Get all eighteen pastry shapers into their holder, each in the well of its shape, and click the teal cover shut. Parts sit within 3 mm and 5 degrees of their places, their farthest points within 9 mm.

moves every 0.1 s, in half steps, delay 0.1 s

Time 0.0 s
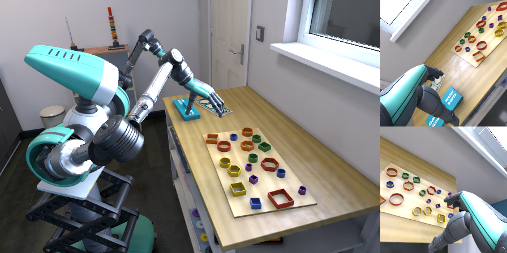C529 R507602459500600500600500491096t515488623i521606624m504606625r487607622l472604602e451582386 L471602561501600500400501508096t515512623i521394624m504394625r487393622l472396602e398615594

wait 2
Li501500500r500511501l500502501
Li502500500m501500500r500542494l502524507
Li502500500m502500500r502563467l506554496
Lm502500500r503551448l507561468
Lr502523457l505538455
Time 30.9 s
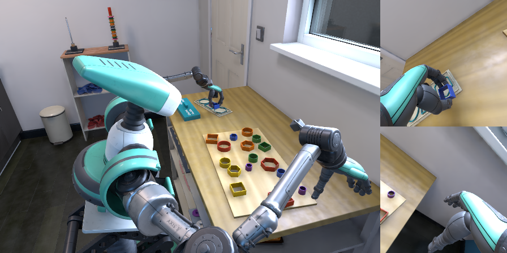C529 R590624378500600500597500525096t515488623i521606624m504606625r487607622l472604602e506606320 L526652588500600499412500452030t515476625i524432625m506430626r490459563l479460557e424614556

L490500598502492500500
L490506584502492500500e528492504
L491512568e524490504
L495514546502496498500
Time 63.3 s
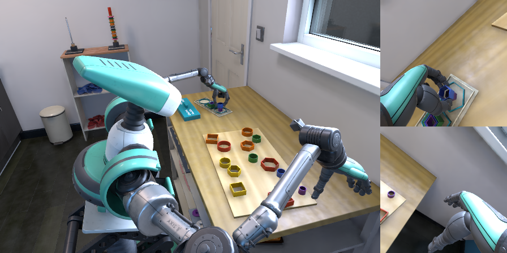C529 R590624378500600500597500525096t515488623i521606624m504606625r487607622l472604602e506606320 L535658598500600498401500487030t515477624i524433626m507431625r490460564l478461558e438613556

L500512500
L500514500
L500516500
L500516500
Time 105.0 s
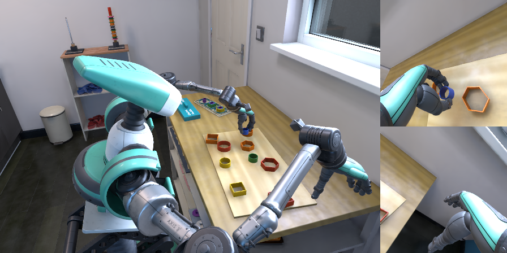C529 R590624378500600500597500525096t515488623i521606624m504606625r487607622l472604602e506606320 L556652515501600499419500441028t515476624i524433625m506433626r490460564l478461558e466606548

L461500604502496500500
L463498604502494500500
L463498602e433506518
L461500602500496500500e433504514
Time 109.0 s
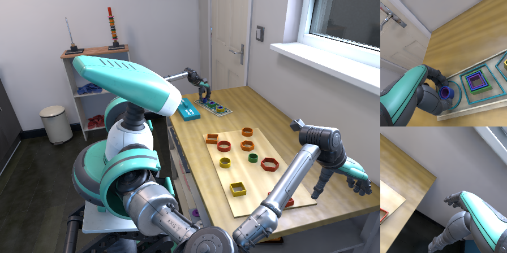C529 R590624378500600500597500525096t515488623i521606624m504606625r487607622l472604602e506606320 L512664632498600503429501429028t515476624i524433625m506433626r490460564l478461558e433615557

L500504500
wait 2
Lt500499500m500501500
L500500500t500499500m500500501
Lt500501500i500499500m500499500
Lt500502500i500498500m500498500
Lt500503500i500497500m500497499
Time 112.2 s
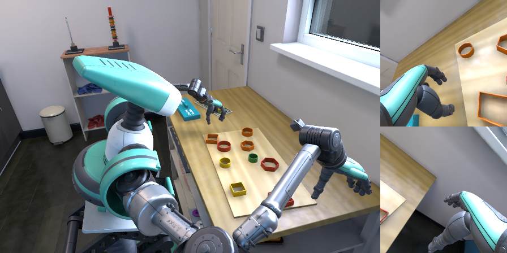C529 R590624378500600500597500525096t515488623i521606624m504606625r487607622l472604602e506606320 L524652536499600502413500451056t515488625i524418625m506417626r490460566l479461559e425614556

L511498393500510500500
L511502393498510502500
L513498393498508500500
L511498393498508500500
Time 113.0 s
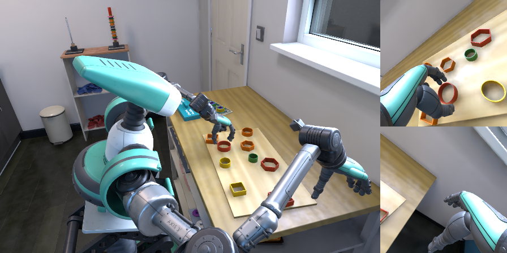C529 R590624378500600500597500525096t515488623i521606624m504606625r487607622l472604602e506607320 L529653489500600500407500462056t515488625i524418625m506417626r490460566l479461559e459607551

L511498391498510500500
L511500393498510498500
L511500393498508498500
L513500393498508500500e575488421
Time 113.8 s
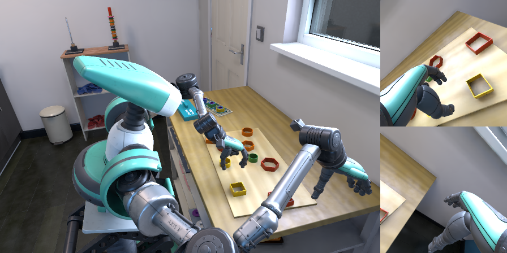C529 R590624378500600500597500525096t515488623i521606624m504606625r487607622l472604602e506607320 L535652444500600500403500475056t515488625i524418625m506417626r490460566l479461559e493601521

L508510434498506500500
L505512454
L502512472
L501508488
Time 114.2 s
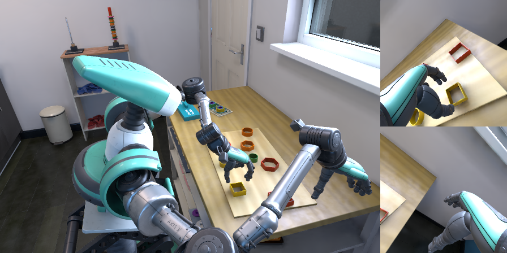C529 R590624378500600500597500525096t515488623i521606624m504606625r487607622l472604602e506607320 L537654429500600499402500478056t515488625i524418625m506417626r490460566l479461559e499601508

hold
L500500500500502500500
hold
hold
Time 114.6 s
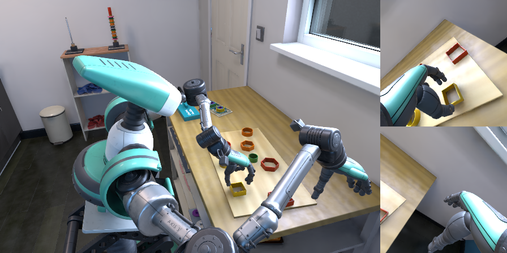C529 R590624378500600500597501525096t515488623i521606624m504606625r487607622l472604602e506607320 L537655427500600499402500479056t515488625i524418625m506417626r490460566l479461559e500602507

L498510502
L498522502
L498528502
L498524500t500496500i500503500m500503500
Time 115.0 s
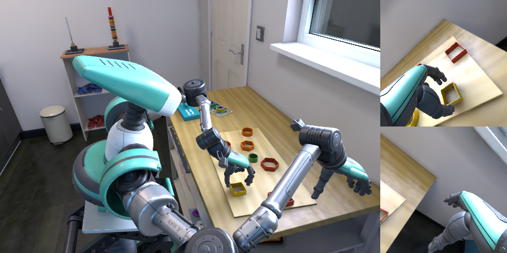C529 R590624378500600500597500525096t515488623i521606624m504606625r487607622l472604602e506607320 L537658427500600499402500479056t515488625i524418625m506417626r490460566l479461559e500603507

L498520500t500494500i500505500m500506500
L500514500i500505500
Lt500495500i500505500m500506500
L500500500t500496500i500505500m500506500
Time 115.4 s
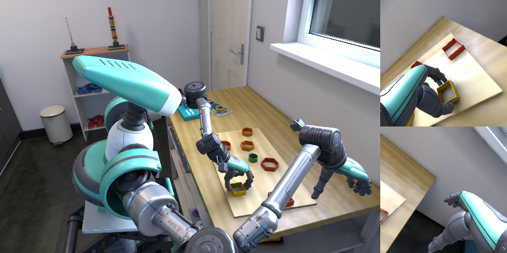C529 R590624378500600500597500525096t515488623i521606624m504606625r487607622l472604602e506607320 L537662427500600499402500479047t515484625i524422625m506422626r490460566l479461559e501605507

Lt500500499i499500500m500501500
Lt500498499i499500500m500501499r500500499l500500499
Lr500500498
Lt500497500i500501500l500500498
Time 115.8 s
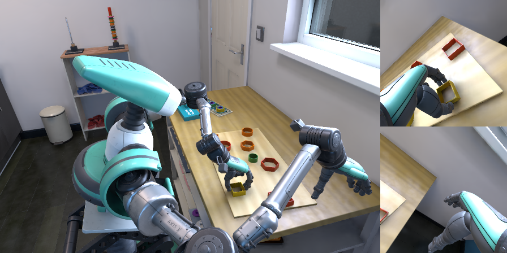C529 R590624378500600500597500525096t515488623i521606624m504606625r487607622l472604602e506607320 L537662427500600499402500479046t515484624i524423625m506424626r490460566l479461559e501606507

L500498500
L500486500
L500474502r499499499
L499460512e491476513
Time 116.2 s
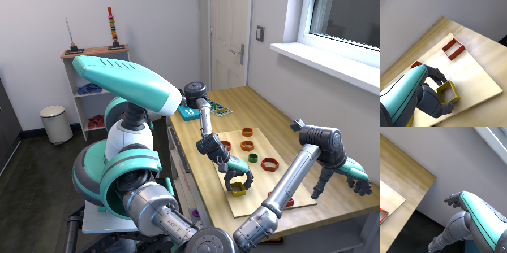C529 R590624378500600500597501525096t515488623i521606624m504606625r487607622l472604602e506607320 L537661427500600499402500479045t515484624i524424625m506424625r491460564l479461558e501605507

L496452528500498500500
L494460558500496500500
L492476586500494500500
L493488604500494500500e450500587
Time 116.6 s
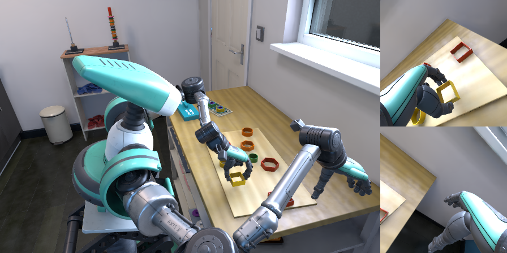C529 R590624377500600500597500525096t515488623i521606624m504606625r487607622l472604602e506607320 L536653433501600499402500478045t515484624i524424625m506424625r490459563l479461557e497601513

L493496610500494500500e438502594
L493500610500494500500e430506590
L493498610500494500500e422508583
L491500612502494502500
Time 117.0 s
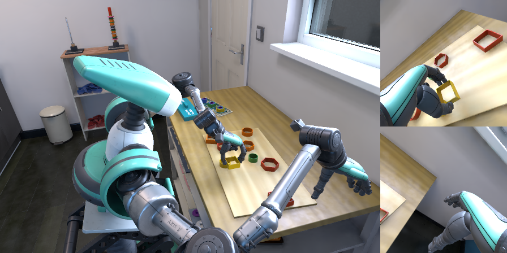C529 R590624378499600500597501525096t515488623i521606624m504606625r487607622l472604602e506607320 L535652456501600498404501473045t515484624i524424625m506424625r490459563l479461557e485602532

L491500612502494502500
L493500610500494500500
L493498612500492500500
L493500612502492500500e405512542
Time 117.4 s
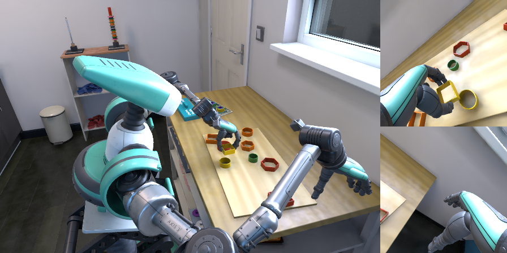C529 R590624378499600500597500525096t515488623i521606624m504606625r487607622l472604602e506607320 L533652480501600499405500469045t515484624i524424625m506424625r490459563l479461557e466606547

L493500610502494500500
L493498610500494500500
L493498612500494500500
L493498612500494500500
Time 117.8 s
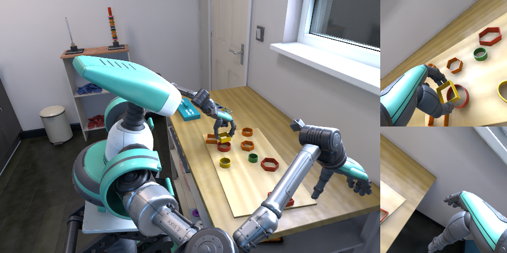C529 R590624378500600500597500525096t515488623i521606624m504606625r487607622l472604602e506607320 L531652504501600499406500465045t515484624i524424625m506424625r490459563l479461557e446609555

L495500612502492500500
L495500610502492500500
L495498610500494500500
L493498612500494500500
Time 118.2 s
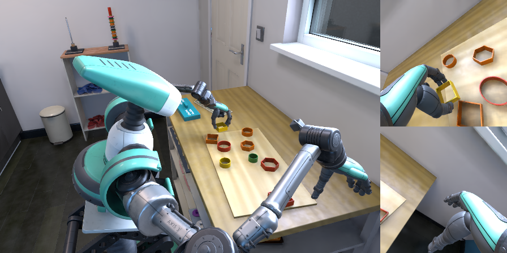C529 R590624378500600500597500525096t515488623i521606624m504606625r487607622l472604602e506607320 L530652528500600499408500460045t515484624i524424625m506424625r490459563l479461557e431613557

L493500612500494500500
L493500612502492500500
L493500612502492498500
L493498612500494498500
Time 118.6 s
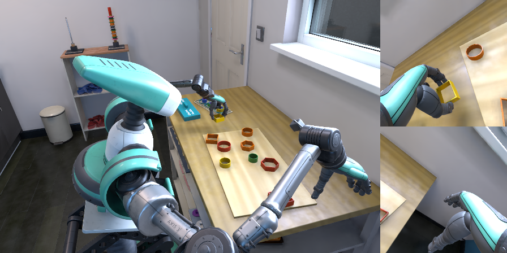C529 R590624378500600500597500525096t515488623i521606624m504606625r487607622l472604602e506607320 L528652551500600499410500456045t515484624i524424625m506424625r490459563l479461557e423614556

L495498612500494500500
L495500612502494500500
L495500612502494500500
L493498612502492498500
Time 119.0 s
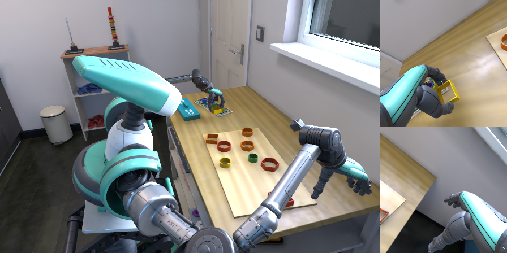C529 R590624378500600500597500525096t515488623i521606624m504606625r487607622l472604602e506607320 L526652575500600499412500452045t515484624i524424625m506424625r490459563l479461557e421614556

L493498612500492498500
L493500608500494500500
L495502600502494500500e534492504
L496506584502494500500e532490504
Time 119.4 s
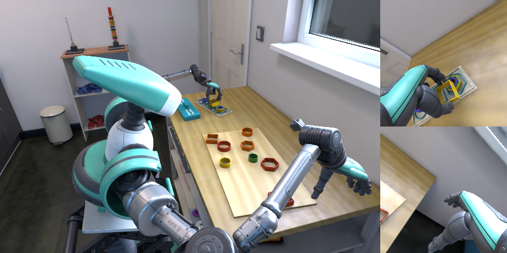C529 R590624378500600500597500525096t515488623i521606624m504606625r487607622l472604602e506607320 L524652599500600499415500448045t515484624i524424625m506424625r490459563l479461557e426614556

L497508570
L497514548502496500500
L498514528
L497510512
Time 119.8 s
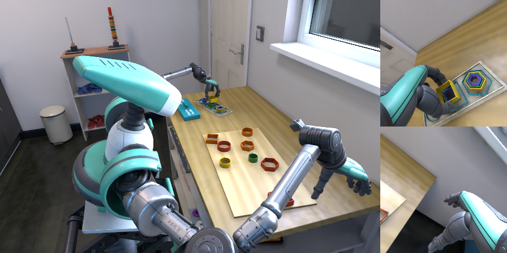C529 R590624378500600500597500525096t515488623i521606624m504606625r487607622l472604602e506607320 L523654614500600499416499445045t515484624i524424625m506424625r490459563l479461557e432613557

hold
hold
hold
L500504500498500496500
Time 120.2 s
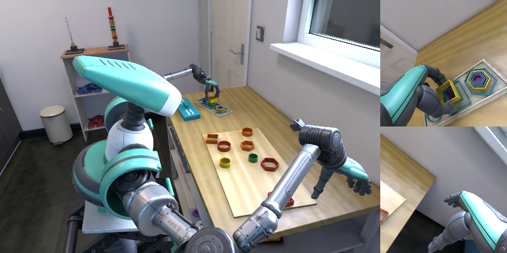C529 R590624378500600500597500525096t515488623i521606624m504606625r487607622l472604602e506607320 L523656615500600500417500445045t515484624i524424625m506424625r490459563l479461557e433613557

L500508500496500494500
L498510500
L498508500
L500510498
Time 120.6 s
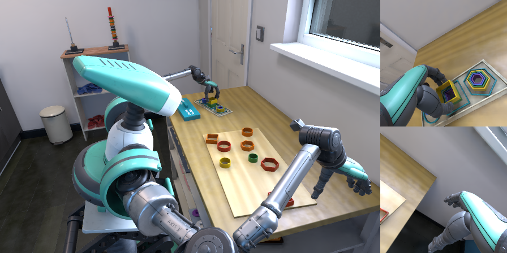C529 R590624378500600500597500525096t515488623i521606624m504606625r487607622l472604602e506607320 L523657615503600498417501445045t515484624i524424625m506424625r490459563l479461557e432614557

L500512498
L500514500
L500514502
L500516500
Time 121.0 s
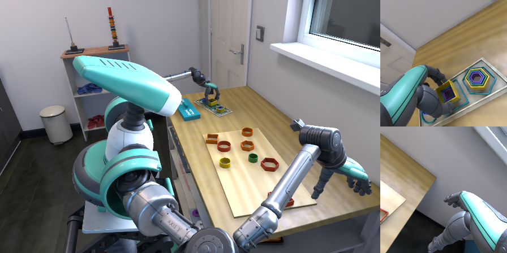C529 R590624378500600500597500525096t515488623i521606624m504606625r487607622l472604602e506607320 L523660615503600498417501445045t515484624i524424625m506424625r490459563l479461557e432614557

L500516500
L498514500
L498510500
L500506500
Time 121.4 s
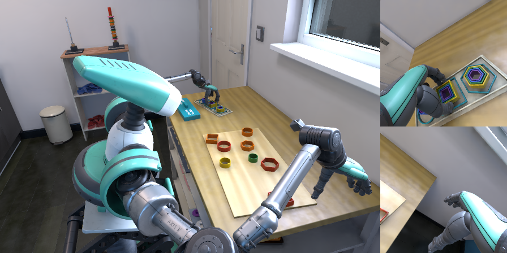C529 R590624378500600500597500525096t515488623i521606624m504606625r487607622l472604602e506607320 L523663615502600499417501445045t515484624i524424625m506424625r490459563l479461557e432615557

L500504498
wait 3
L500500500t501499500m500501500
Lt500501500i500501500m500501500
L500498500i500499500m500499500
Lt500502500i500498500m500498500
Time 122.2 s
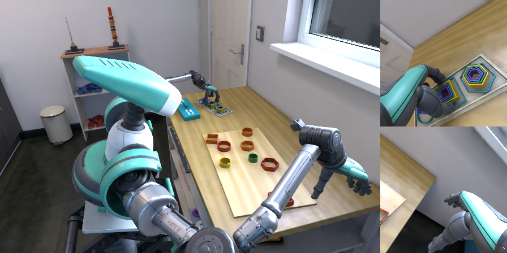C529 R590624378500600500597501525096t515488623i521606624m504606625r487607622l472604602e506607320 L523664615502600498417501445047t514485624i524423625m507423625r490459563l479461557e432615557

Lt500502500i500497500m500497500
L500498500t500503500i500496500m500496500
L500488500t500504500i500496500m500496500r500500501l500500501
L500476500r500500502l500500502
L503460490
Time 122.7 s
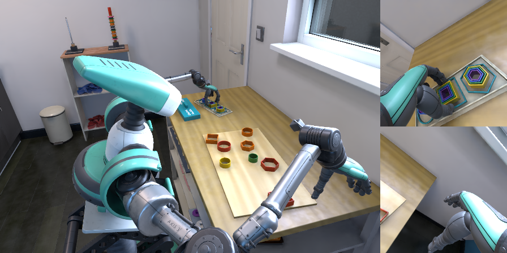C529 R590624378500600500597500525096t515488623i521606624m504606625r487607622l472604602e506607320 L523662615503600498417501445055t514488624i524419625m507419625r490459564l479461558e432615557

L506452476t501497500i500503500m500503500r500500502
L511456449t501496500i500501500m500502500r500501500
L517472421500502500500t501497500i500502500m500502500r500500501
L522486403t500498500i500501500m500501500r501500500
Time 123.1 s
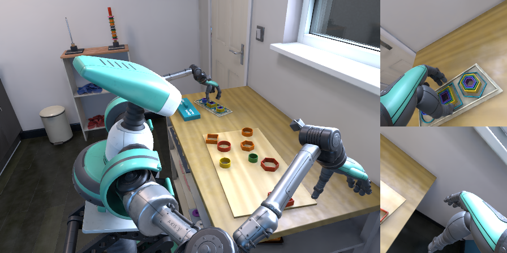C529 R590624378500600500597500525096t515488623i521606624m504606625r487607622l472604602e506607320 L525654608503600499417502445051t515486624i524420625m507420625r490460566l478461559e430614557

L525494397t500498500r500500499l501500499
L525500395500502502500i500501500m500501500r500501500l501500500
L525500393t500500501r500500501
L525500393t500501500r500500501l500500501
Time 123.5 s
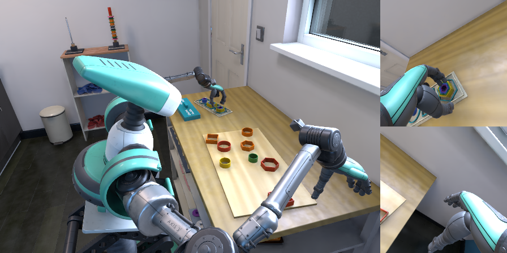C529 R590624378499600500597501525096t515488623i521606624m504606625r487607622l472604602e506607320 L531653586502600499416502446049t515484624i524421625m506421625r490460566l479461559e426614556

L525500395
L525500395498502502500e522492503
L525500395e526488502
L525498395500502500500
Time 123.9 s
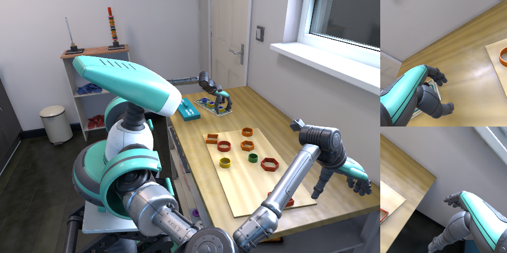C529 R590624378500600500597501525096t515488623i521606624m504606625r487607622l472604602e506607320 L536653564502600499416501446049t515485624i524421626m506421625r490460566l479461560e429614557

L525500395
L525500395500502502500
L525500395
L525500395
